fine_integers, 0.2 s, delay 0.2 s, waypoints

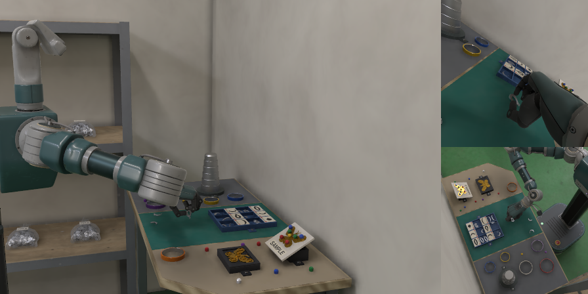R 496 -120 32, 28 3 -96, 94 -22 27, 6, tips 18 32 106, 18 61 108, 6 44 67, -10 42 60, -21 40 54. Base. Camera -127 -1411 573, 48 85 -22, 87 -49 1
49579,-11986,3162,23122,18615,3582,562,1776,3157,10648,1844,6063,10788,627,4375,6746,-1035,4153,6038,-2145,4047,5405,0,0,0

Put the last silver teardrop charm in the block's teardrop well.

51553,-12551,4173,23843,17635,3873,304,1704,3253,10560,1893,5765,10623,649,4371,6679,-1057,4179,6050,-2109,4047,5395,20,-3,3
